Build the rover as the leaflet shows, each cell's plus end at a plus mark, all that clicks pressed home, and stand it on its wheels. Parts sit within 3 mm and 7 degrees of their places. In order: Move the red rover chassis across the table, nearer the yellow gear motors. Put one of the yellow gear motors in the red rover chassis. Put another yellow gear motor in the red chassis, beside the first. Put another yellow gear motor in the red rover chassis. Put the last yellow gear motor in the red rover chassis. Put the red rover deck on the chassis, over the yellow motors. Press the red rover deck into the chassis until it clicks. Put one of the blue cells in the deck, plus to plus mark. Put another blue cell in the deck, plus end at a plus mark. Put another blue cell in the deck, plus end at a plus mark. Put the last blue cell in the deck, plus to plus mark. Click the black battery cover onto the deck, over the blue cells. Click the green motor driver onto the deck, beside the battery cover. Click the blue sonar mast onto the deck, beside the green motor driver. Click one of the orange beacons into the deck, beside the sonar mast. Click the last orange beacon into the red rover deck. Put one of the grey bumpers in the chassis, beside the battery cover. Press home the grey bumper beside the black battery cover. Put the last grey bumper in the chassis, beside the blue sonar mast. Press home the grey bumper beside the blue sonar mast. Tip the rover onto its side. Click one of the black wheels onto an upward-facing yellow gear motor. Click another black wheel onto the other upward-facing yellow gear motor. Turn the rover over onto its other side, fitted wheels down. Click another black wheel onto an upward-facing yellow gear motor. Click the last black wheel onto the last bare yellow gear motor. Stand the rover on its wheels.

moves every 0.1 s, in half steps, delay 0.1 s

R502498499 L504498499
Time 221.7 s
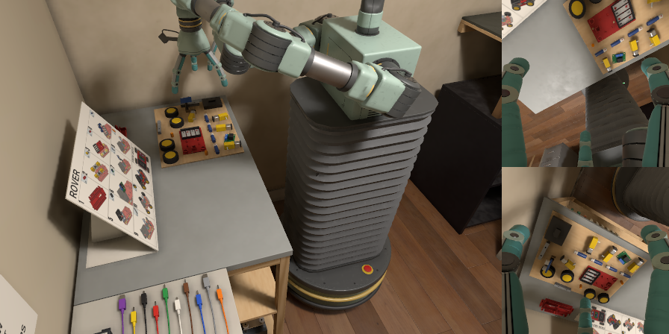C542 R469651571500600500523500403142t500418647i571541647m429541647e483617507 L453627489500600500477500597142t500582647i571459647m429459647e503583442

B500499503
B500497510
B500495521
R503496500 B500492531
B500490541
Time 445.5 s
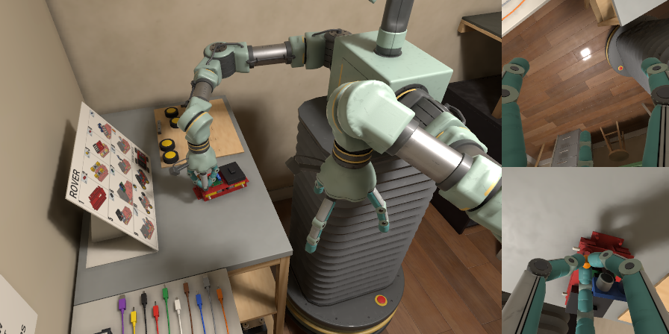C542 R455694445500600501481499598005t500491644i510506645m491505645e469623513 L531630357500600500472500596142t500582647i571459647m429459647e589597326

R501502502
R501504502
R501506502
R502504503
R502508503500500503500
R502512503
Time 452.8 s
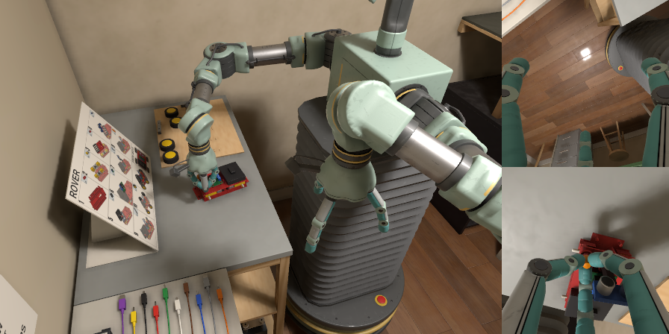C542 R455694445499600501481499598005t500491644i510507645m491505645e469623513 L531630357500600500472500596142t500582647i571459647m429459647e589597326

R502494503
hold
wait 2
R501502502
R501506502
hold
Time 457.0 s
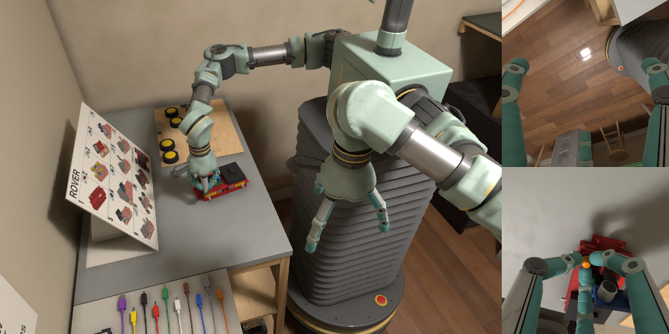C542 R455697445499600501481499598012t500486645i513508645m489506645e469625513 L531630357500600500472500596142t500582647i571459647m429459647e589597326

hold
R502494503
R502490503
Rm499501500
Rt500498501i501501501m497502501
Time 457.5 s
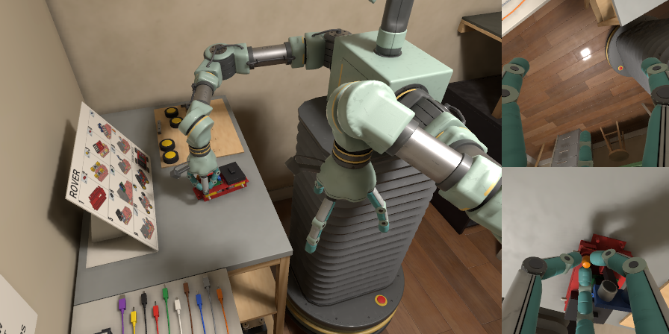C542 R455696445499600501481499598013t500486645i513508645m488506645e469624513 L531630357500600500472500596142t500582647i571459647m429459647e589597326

Rt500497501i502501501m497502501
Rt500501501i499499501m501500501
Rt500503501i497498501
Rm503498501
Rt500504500i496497500m504498500
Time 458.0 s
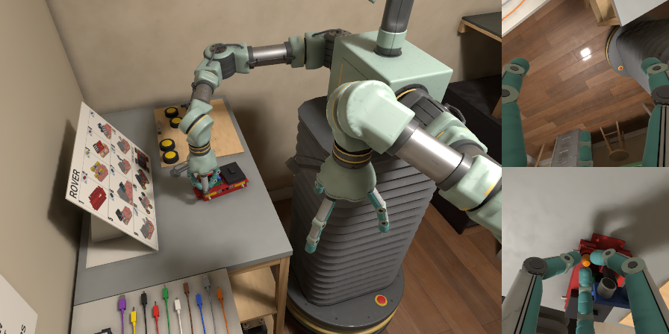C542 R455696445499600501481499598012t500486646i513507647m488507646e469624513 L531630357500600500472500596142t500582647i571459647m429459647e589597326

Rt500505500i495497500m504498500
Rt500501500i498499499m501499500
R501498502t500503498i494497496m505497497
Rt500506496i490494493m509494494
Rt500508495i488493493m512494493
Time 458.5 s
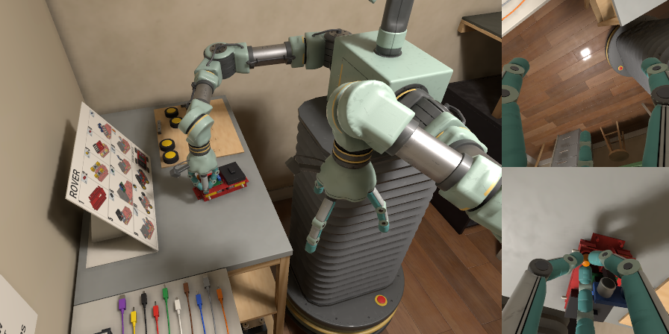C542 R455696445499600501481499598008t500488647i511506647m490506647e469624513 L531630357500600500472500596142t500582647i571459647m429459647e589597326

Ri489494494m511494494
Rt500506497i491495495m509496495
Rt500505498i492496496m507497496
hold
hold
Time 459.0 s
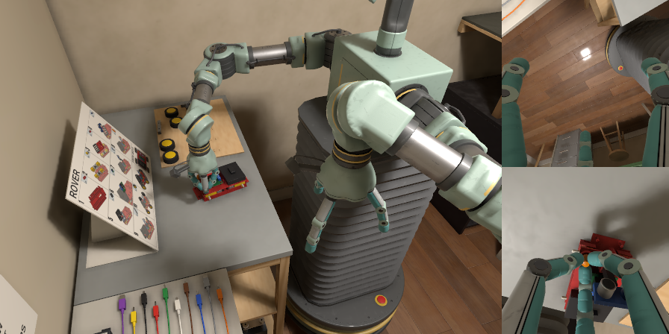C542 R455696445499600501481499598007t500489646i511506646m490506646e469624513 L531630357500600500472500596142t500582647i571459647m429459647e589597326

R501506502t500510495i486492492m514493492
R501514502t500517490i477487484m522488484
R502522503t500520487i474485480m526485480
R502526503t500522486i471483476m529484477
R502526503t500524483i468481472m531482473
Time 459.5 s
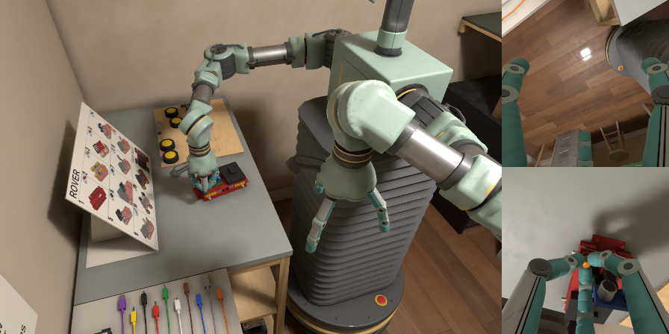C542 R455697445499600501481499598005t500490645i510506646m491505645e469625513 L532630357500600500472500596142t500582647i571459647m429459647e589597326

Rt500527481i465480468m534481469
hold
Ri466480469
hold
hold
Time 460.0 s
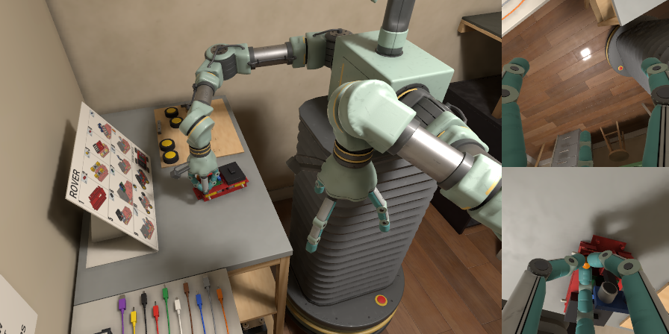C542 R455697445499600501481499598005t500491645i510506645m491505645e469625512 L532630357500600500472500596142t500582647i571459647m429459647e589597326

R502512503
R502502503
R502494503
R502486503
R502484503
Rt500524484i468481472m531482473
Rt500525483i467480470m532481471
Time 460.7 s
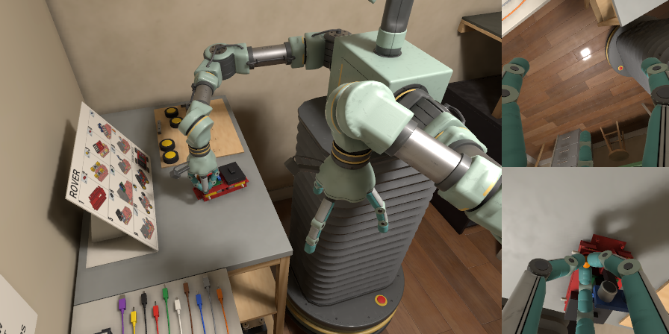C542 R455696445500600501481499598005t500491645i510506646m491505645e469624513 L531631357500600500472500596142t500582647i571459647m429459647e589597326

Rt500526481i465480468m534481469
hold
hold
R501502502t500525483i466480470m533481471
R502508503t500518489i475485481m524486482
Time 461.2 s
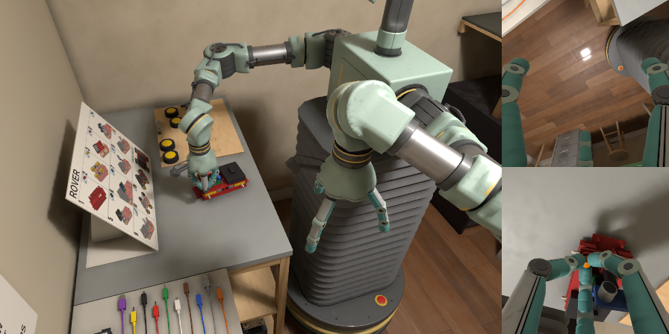C542 R455695445499600501481499598005t500491645i510506646m491505645e469623513 L531630357500600500472500596142t500582647i571459647m429459647e589597326

Rt500506497i491494495m509495495
R502504503t500499500i500501500m499500500
Rt500498500i501501500m498501500
Ri501501499
Rt500499499
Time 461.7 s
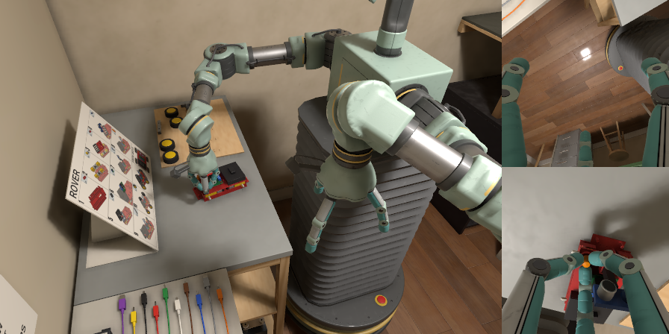C542 R455697445499600501481499598010t500488645i512507647m489506646e469624513 L532630357500600500472500596142t500582647i571459647m429459647e589597326

hold
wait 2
R505476497
R507452490
R509424489t500501500
R507410495t500495501i504502500m495503500
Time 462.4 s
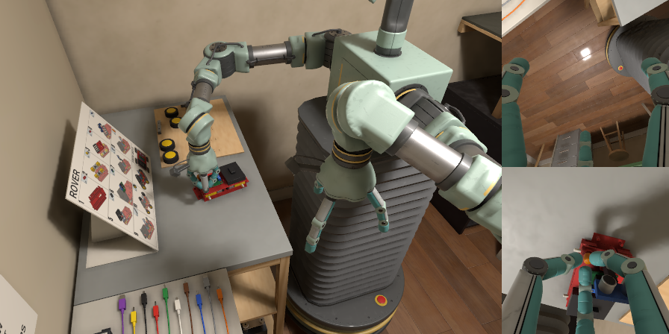C542 R456693444499600501481499598011t500487644i512508646m488507646e469623512 L531630357500600500472500596142t500582647i571459647m429459647e589597326

R501404509t500485502i512507501m487508501
R496406530t500477502i519511501m480511501
R487428565t500473501i523513501m477513501
R480452600t500473500i524514500m476514500e503478591
R474476626497500500500t500477500i521512500m479512500
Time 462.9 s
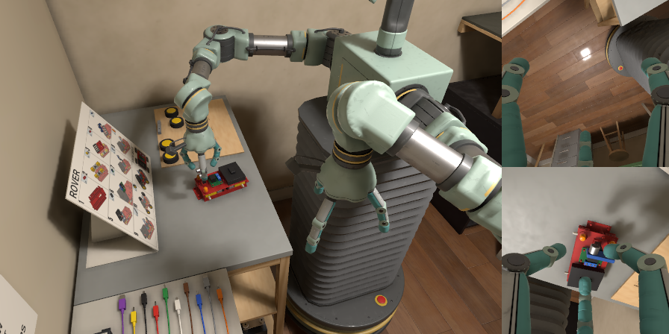C542 R454676451499600501481499598071t500455647i537522647m463521647e470610520 L532630357500600500472500596142t500582647i571459647m429459647e589597326

R471492638
R470498644
R468502645499500498500
R469504647499502498500
R469504647
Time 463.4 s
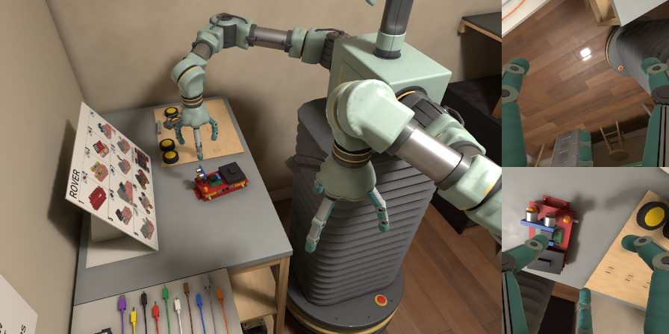C542 R448675478500600499482501598101t500441647i550529647m449529647e474611545 L531630357500600500472500596142t500582647i571459647m429459647e589597326

R469504647
R469504647497500500500
R468504645
R469504647
R468502645
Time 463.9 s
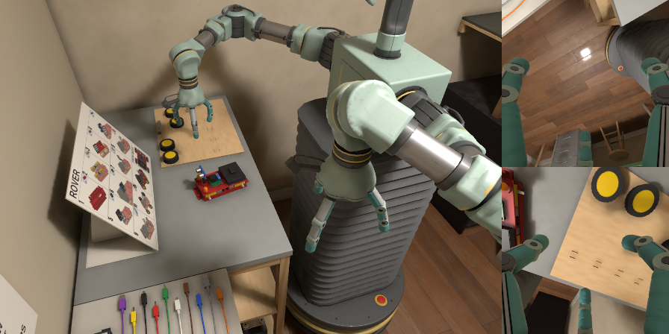C542 R443677504500600498482502598101t500441647i551530647m449529647e481611562 L531630358500600500472500596142t500582647i571459647m429459647e589597326

R470502644499502498500
R471504646
R471504646497502500500
R469504647
R468504645
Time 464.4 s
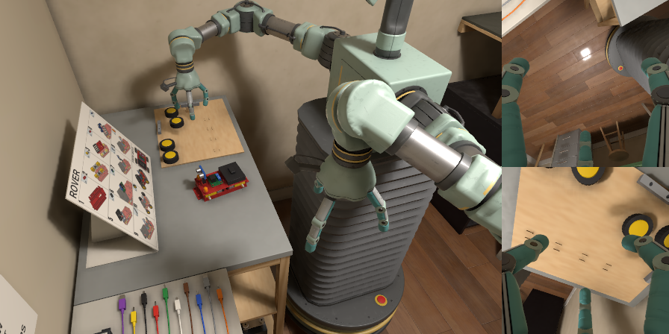C542 R436678533501600496483504598101t500441647i551530647m449529647e491613577 L531630358500600500472500596142t500582647i571459647m429459647e589597326

R470502644
R470504644498500501500
R470508644
R471516638
R476540615500500500500
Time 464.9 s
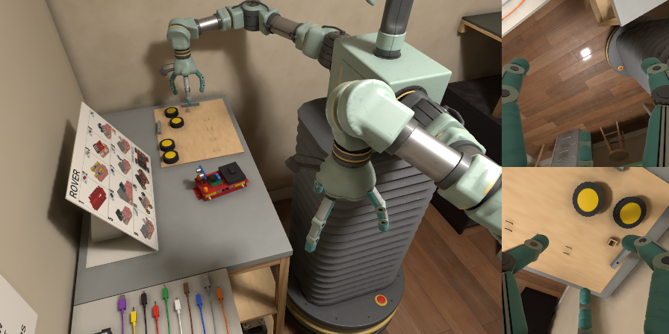C542 R429680564501600494483506598101t500441647i551530647m449529647e497615584 L531630358500600500472500596142t500582647i571459647m429459647e589597326

R483564583
R491580550
R497578524
R501556509
hold
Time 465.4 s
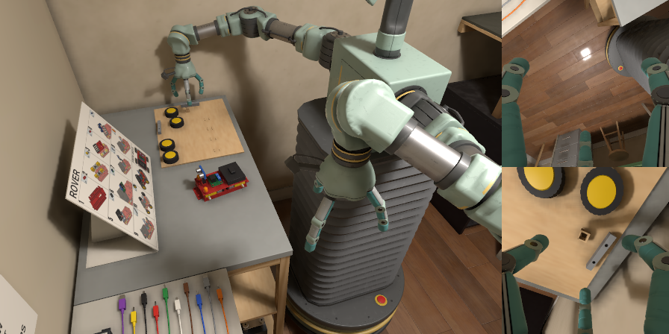C542 R427692575501600494483506598101t500441647i551530647m449529647e496620583 L531630358500600500472500596142t500582647i571459647m429459647e589597326

R503510500
hold
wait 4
R503496498
hold
R502496496
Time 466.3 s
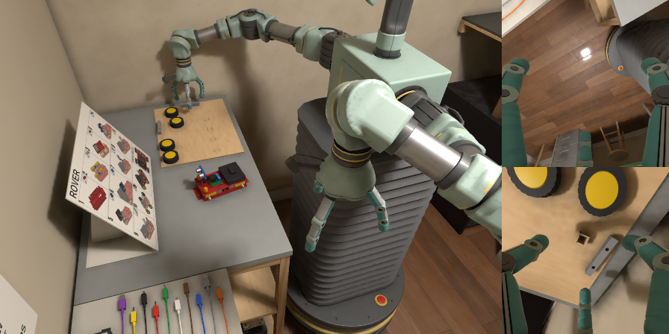C542 R427695575501600495483505598101t500441647i551530647m449529647e496622583 L531630358500600500472500596142t500582647i571459647m429459647e589597326

hold
hold
R503518498
R503536498
R502546499
R502540499
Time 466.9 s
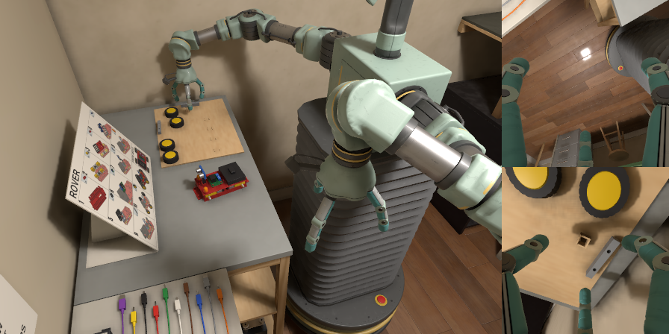C542 R427698574501600495483505598101t500441647i551530647m449529647e495624582 L531630358500600500472500596142t500582647i571459647m429459647e589597326

R502526499
hold
hold
Rt500506500i497498500m503499500
Rt500507500m504498500
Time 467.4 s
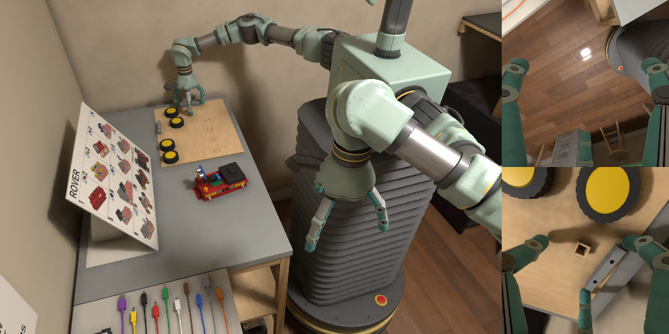C542 R427703574501600495483505598101t500441647i550529647m449529647e495625582 L531630358500600500472500596142t500582647i571459647m429459647e589597326

Rt500505500i496498500
Ri496498500m504498500
Ri496498500m504498500
Ri501500500m500501500
Rt500503500i501500500m499501500
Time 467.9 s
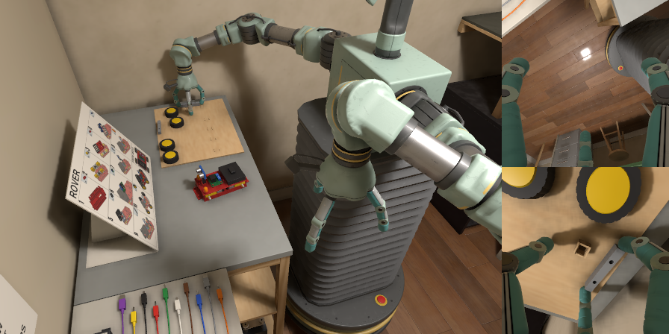C542 R427703574501600495483505598091t500447647i547527647m453527647e495625582 L531630358500600500472500596142t500582647i571459647m429459647e589597326

Rt500501500i497498500m503498500
Rt500504499i491495499m509495499
Rt500504499i490495499m510494499
hold
Rt500499500i497501500m503501500
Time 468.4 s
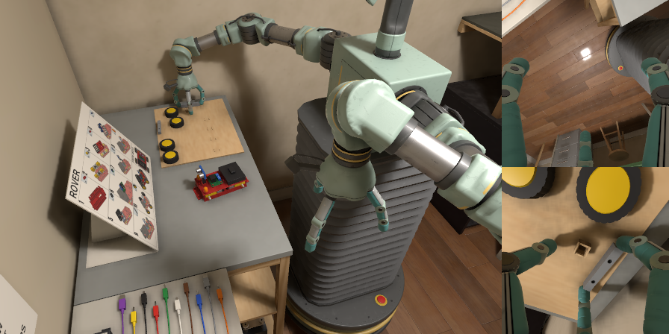C542 R427703574501600495483505598085t500452646i546524646m454523646e495625582 L531630358500600500472500596142t500582647i571459647m429459647e589597326

Ri496501500
Rm504502500
Ri495501500m505501500
Ri494500500m506501500
Rm506500500
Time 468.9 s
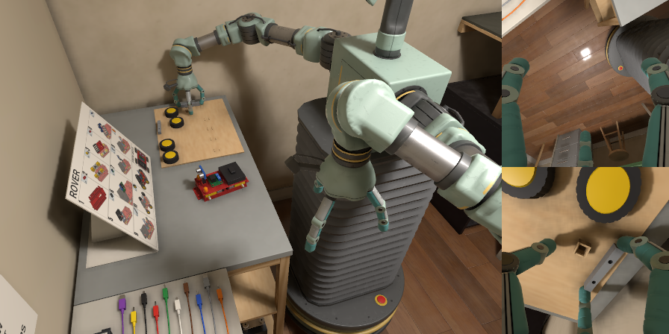C542 R427703574501600495483505598087t500451646i546526646m454526646e495625582 L531630358500600500472500596142t500582647i571459647m429459647e589597326

Ri493500500m507499500
hold
R503494500i492499500m508499500
R503480500
R503460498500498500500i491498500m509498500
